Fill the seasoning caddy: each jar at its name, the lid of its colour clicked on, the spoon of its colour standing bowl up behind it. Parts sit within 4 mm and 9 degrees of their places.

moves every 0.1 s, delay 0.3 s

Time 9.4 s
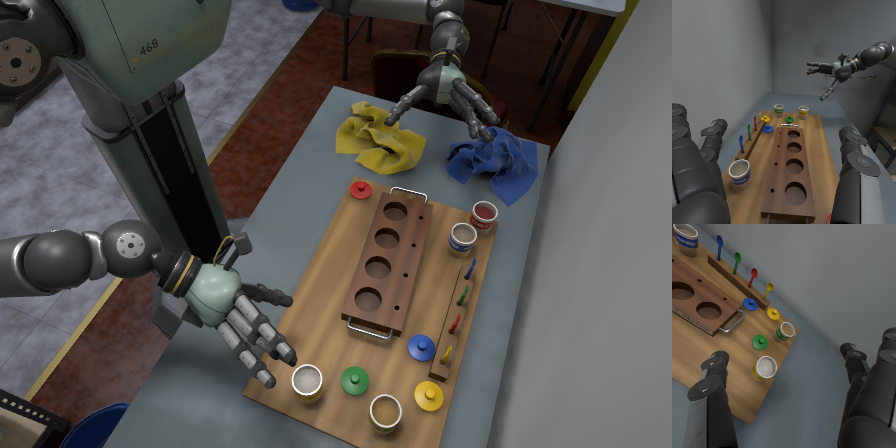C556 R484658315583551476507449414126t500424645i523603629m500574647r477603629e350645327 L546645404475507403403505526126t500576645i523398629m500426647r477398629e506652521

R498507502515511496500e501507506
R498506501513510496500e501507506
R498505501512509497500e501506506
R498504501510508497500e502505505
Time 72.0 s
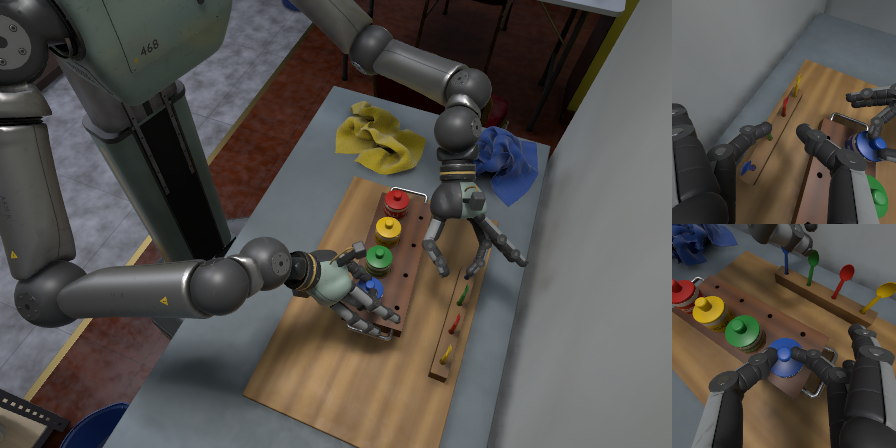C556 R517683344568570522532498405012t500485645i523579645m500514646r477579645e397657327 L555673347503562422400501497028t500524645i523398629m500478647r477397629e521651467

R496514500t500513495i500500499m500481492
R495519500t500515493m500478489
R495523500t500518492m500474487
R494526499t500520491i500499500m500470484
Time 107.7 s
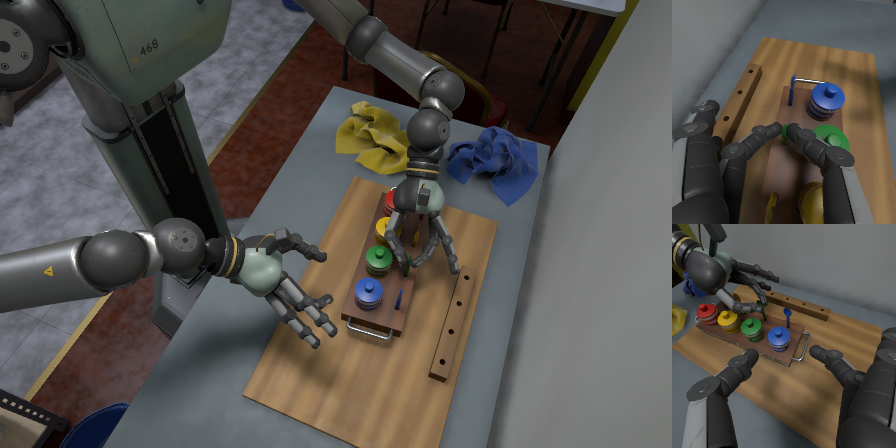C556 R496665339582557511515498401059t500461645i523603629m500538647r477602629e364634312 L537683357488563423402506520004t500512645i523421645m500491647r477418644e520654480

L500498501t500505500i500486492m500495500r500488493
L500493503i500488492r500489492
L500486507i500490493r500490492
L502477513500499500500i500493494r500491493
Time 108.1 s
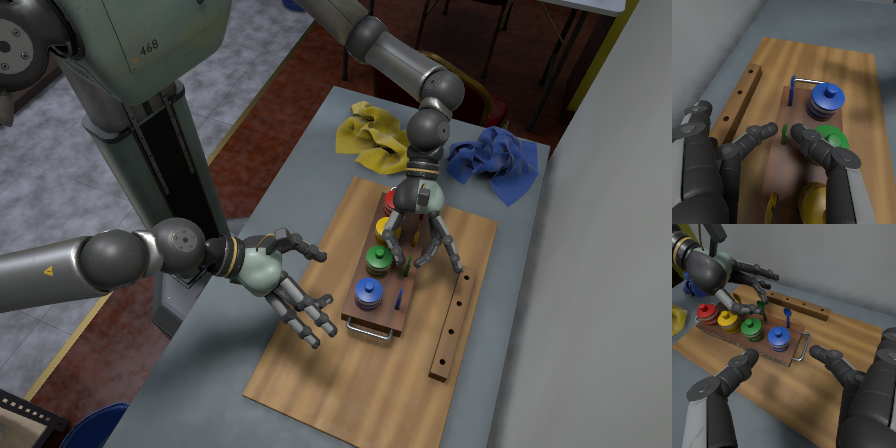C556 R496664339582557511515498401059t500461645i523603629m500538647r477602629e364634312 L537683357488563423402506520017t500518645i523410639m500484646r477410639e520654480

L503473520500498500500t500502500i500494495m500498500
L504476529499492500500t500505500m500495500
L504484537498486501500t500508500m500491500r500499499
L505489541497484501500t500511500i500497497m500489500
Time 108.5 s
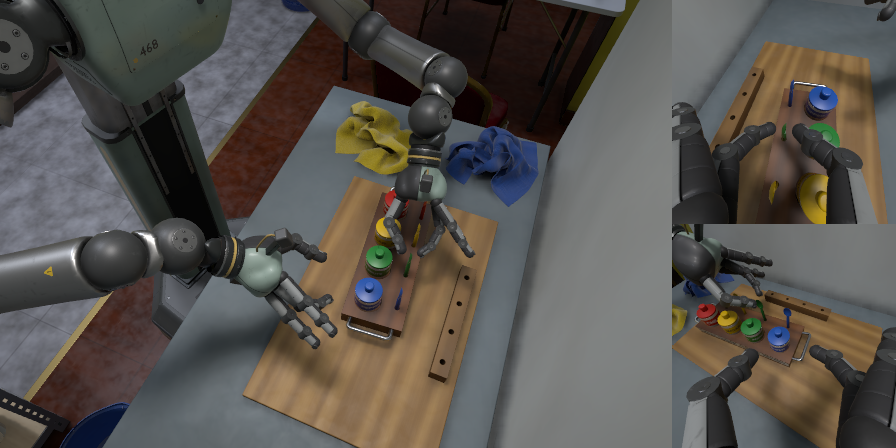C556 R496665339582557511515498401059t500461645i523603629m500538647r477602629e364634312 L538675362490563423402506518018t500519645i523402633m500483647r477399630e522652484

L506490542497483501500t500512500m500488500
L506490541497483501500t500513500m500488500
L506491539498484500500t500501500i500497497m500501500
L505493535498486500500t500501500m500501500
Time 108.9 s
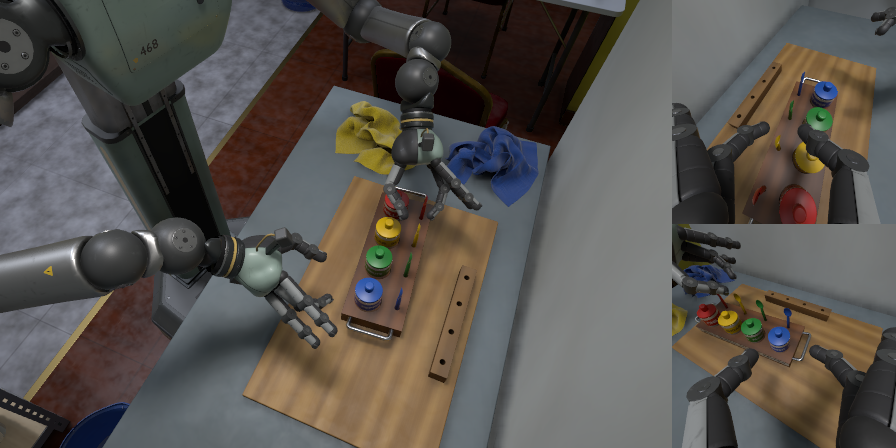C556 R496664339582556511515498401059t500461645i523603629m500538647r477602629e364634312 L541669379507560420400505495039t500529645i523399631m500472647r477398630e516653503

L504494528498488501500t500502500m500498500
L503495521498491500500t500507500m500492500
L502496516499494500500t500510500m500489500
L501497511500496500500t500512500m500488500
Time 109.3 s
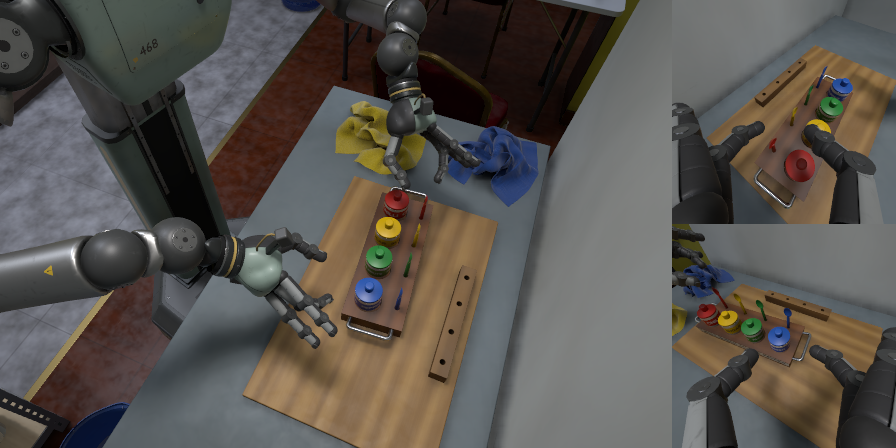C556 R496664339582557511515498401059t500461645i523603629m500538647r477602629e364634312 L544665395525557422404503471048t500534645i523400631m500468647r477398629e509651518

L500498507500497500500t500512500m500489500
hold
L499499502
hold
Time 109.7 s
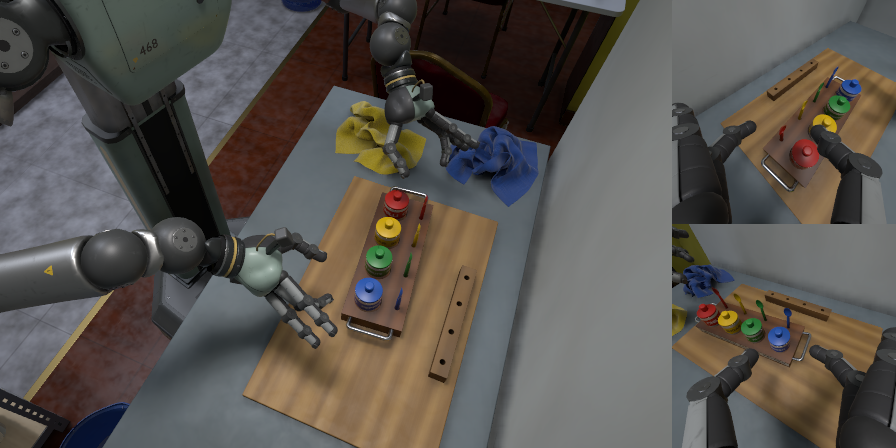C556 R496665339582557511515498401059t500461645i523603629m500538647r477602629e364634312 L545665399530557423406503466073t500546645i523400631m500455647r477398629e506650523

hold
hold
hold
hold
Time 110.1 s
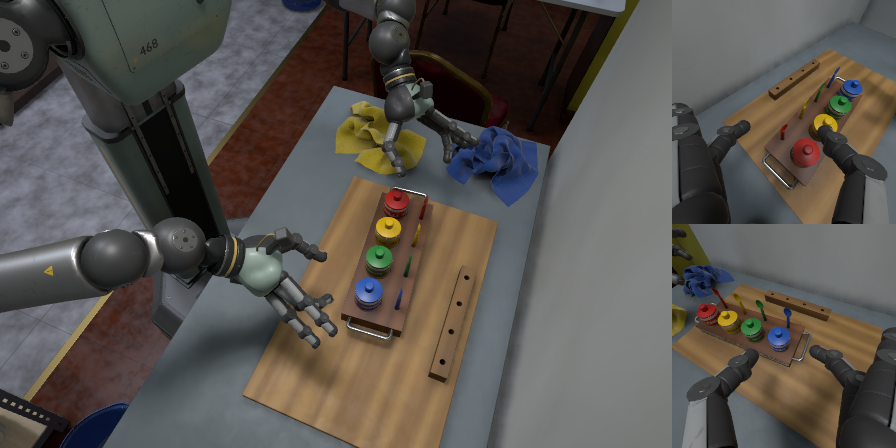C556 R496664339582557511515498401059t500461645i523603629m500538647r477602629e364634312 L545664399530557423406503466079t500549645i523400631m500453647r477398629e506649524

L499499500
hold
hold
hold
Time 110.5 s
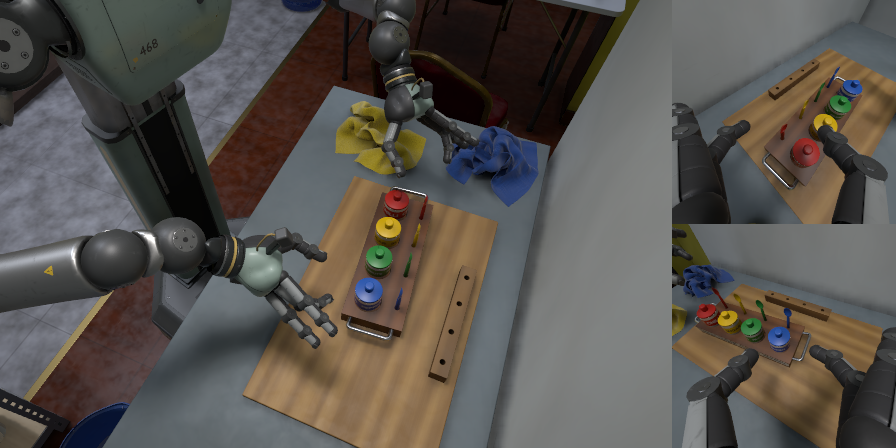C556 R496664339582557511515498401059t500461645i523603629m500538647r477602629e364634312 L545664399530557423406503466079t500549645i523400631m500453647r477398629e506649524

hold
hold
hold
hold
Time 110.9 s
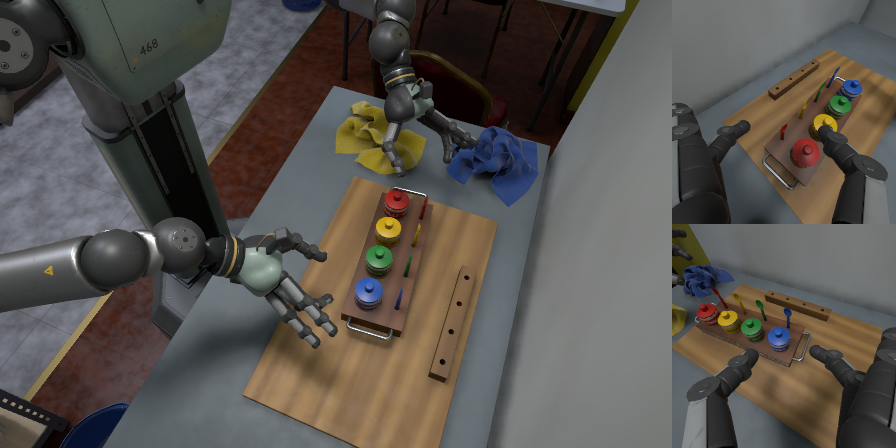C556 R496664339582557511515498401059t500461645i523603629m500538647r477602629e364634312 L545664399530557423406503466079t500549645i523400631m500453647r477398629e506649523

done
